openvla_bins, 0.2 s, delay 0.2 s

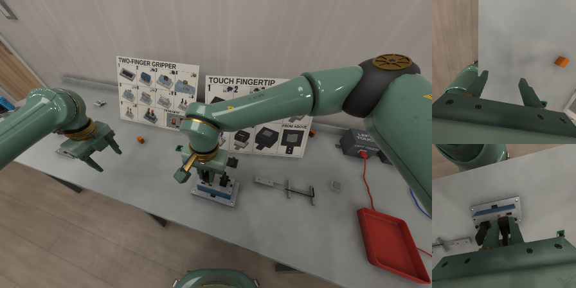R -28 99 448, 0 67 75, -96 -22 19, 21. L -361 51 492, 0 67 75, 38 -69 62, 66. Base. Head 0 48. Camera 504, 0 -67 -75

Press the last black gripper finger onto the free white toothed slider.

128 131 130 129 131 129 1 128 128 128 128 128 128 154 128 128 128 128 128
